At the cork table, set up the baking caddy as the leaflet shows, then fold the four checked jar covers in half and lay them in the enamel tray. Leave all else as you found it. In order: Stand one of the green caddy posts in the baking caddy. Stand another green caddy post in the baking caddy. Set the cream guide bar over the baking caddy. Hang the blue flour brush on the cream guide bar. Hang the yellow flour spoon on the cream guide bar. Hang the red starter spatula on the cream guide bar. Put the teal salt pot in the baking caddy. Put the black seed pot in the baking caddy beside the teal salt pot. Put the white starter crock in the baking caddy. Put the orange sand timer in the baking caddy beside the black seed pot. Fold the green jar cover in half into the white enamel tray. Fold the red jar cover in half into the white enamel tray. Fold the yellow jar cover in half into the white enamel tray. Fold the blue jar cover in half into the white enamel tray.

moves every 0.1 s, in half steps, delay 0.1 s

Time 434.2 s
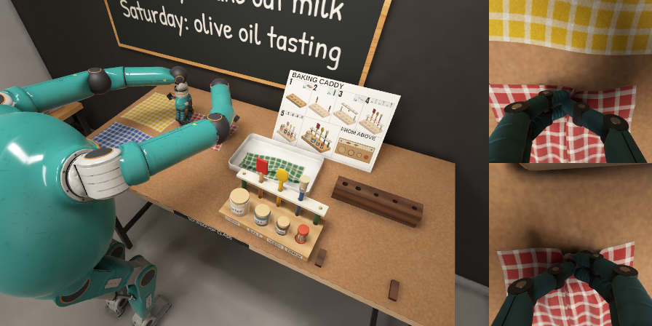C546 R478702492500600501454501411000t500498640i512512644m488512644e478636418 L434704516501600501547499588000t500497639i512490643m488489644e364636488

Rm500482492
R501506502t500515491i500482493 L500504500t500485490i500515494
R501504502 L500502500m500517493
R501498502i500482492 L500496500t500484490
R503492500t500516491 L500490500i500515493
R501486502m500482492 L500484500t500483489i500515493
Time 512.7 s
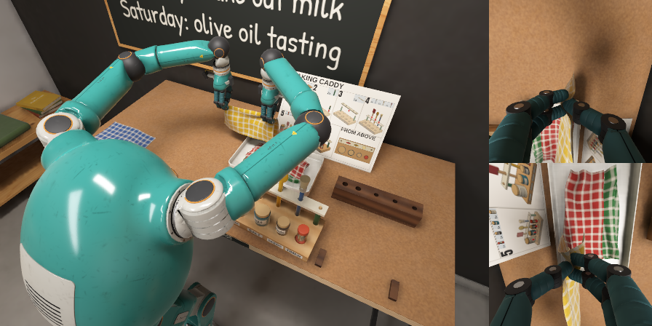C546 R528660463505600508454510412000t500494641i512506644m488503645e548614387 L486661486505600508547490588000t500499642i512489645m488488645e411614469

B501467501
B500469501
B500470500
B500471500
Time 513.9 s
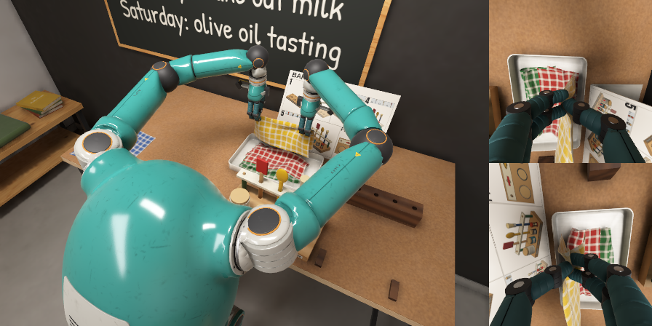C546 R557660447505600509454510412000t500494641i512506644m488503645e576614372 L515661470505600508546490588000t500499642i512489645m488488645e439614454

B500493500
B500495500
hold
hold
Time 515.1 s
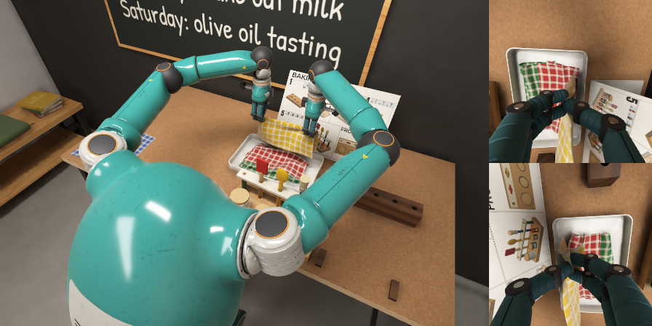C546 R560660446505600508454510412000t500494641i512506644m488503645e577614371 L517661469505600508546490588000t500499642i512489645m488488645e441614453

hold
hold
R498500497 L498500497
R495500494498500501500 L495500494498500501500
R489500483497500502500 L489500483497500502500
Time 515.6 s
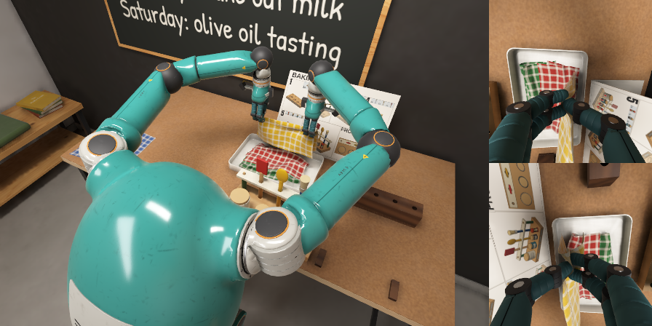C546 R559660445505600508454509412000t500494641i512506644m488503645e578614370 L516661468505600508546491588000t500499642i512489645m488488645e440614453

R484498472495500504500 L483500475495500504500
R480498467492500503500 L478498469492500503500
R476498466491500505500 L477498464492500503500
R476500466492500506500 L477500464494500505500
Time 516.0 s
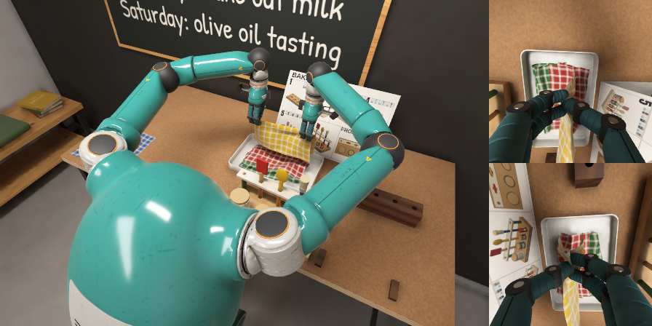C546 R555660439502600503454504412000t500494641i512506644m488503645e579614368 L512661462502600504547496588000t500499643i512489645m488488645e437614454

R477500464494500505500 L479502466492500506500
R481502466492500503500 L481502469491500505500
R482504471492500503500 L484504472492500503500
R483506475494500505500 L483506475494500505500
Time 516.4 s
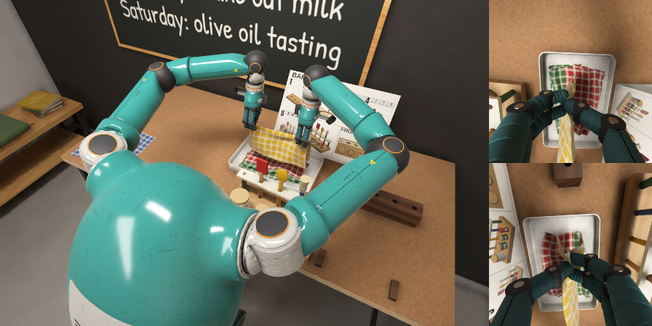C546 R551660432500600499453499412000t500494641i512506644m488503645e581614366 L508661455499600499547501588000t500499643i512490645m488488645e435614455

R485506474494500505500 L483506475494500505500
R486506473494500505500e505496491 L485506474492500503500
R486506475492500503500 L486506475492500503500
R486506478494500502500 L488506479495500504500
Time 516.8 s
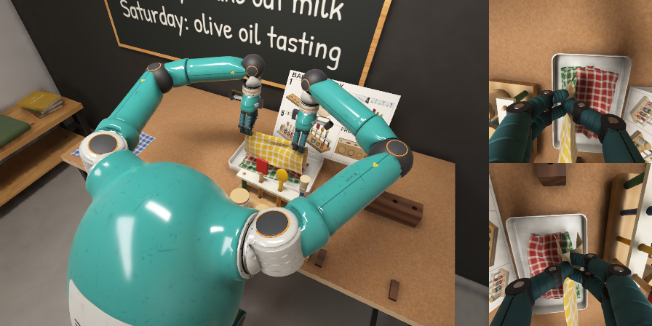C546 R547661426496600494454493412000t500494641i512506644m488503645e583615364 L505663449496600493547508588000t500499643i512490645m488488645e432615455

R488510481495500504500 L488510481495500504500
R493512488 L492512486
R497516492497500502500 L495514491497500500500
R498518494 L498516494498500501500
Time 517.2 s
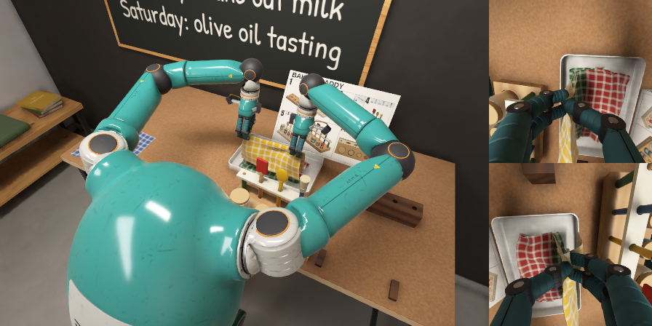C546 R545664422494599491454489412000t500494641i512506644m488503645e583616363 L503665446495599491546510588000t500499643i512490645m488488645e431617456

R496518495 L498516497498500501500
R498516497 L498516497498500501500
R499516498498500501500 L498516497
R500516500 L499516498
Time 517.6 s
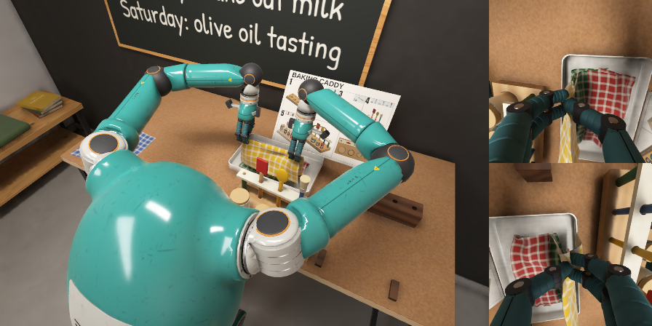C546 R545668422494599490454488412000t500494641i512506644m488503645e584618363 L502669445494599490546512588000t500499643i512490645m488488645e431619456

R501516502 L501516502
R502516503 L504514505
R504514505 L505514506
R503514508 L503514508
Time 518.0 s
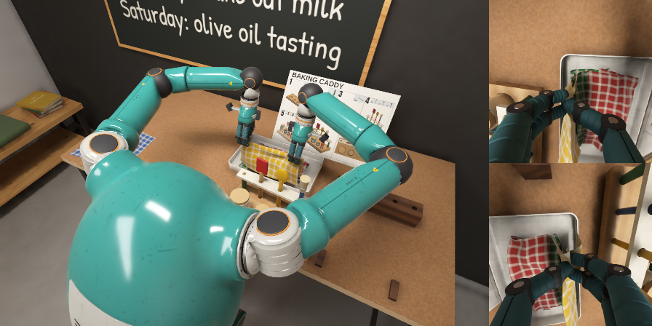C546 R545671422494599490454488412000t500494641i512506644m488503645e584620363 L503671446494599490546512588000t500499643i512490645m488488645e431620456

R505512509 L503512508
R505512509 L505510509
R506510511 L507508509
R508508514 L509508511
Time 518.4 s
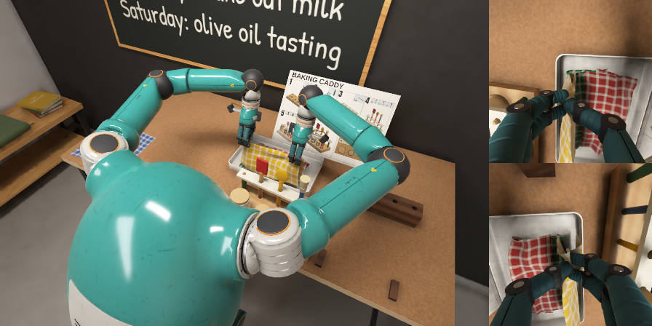C546 R546674424494599490454488412000t500494641i512506644m488503645e583621364 L503674447494599490546512588000t500499643i512490645m488488645e432622456

R509506515 L508506514
R508506514 L507506515
R508506514 L507506515
R508506514 L507506512
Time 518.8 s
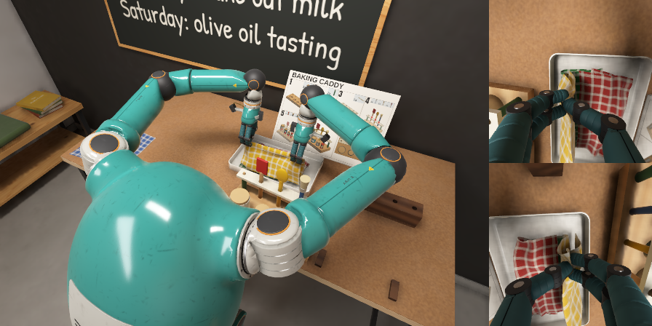C546 R548675428494599490454488412000t500494641i512506644m488503645e582623366 L505676451494599490546512588000t500499643i512490645m488488645e434623456

R507504512 L507506509
R505502506 L505504506
R502502503 L504502505
hold
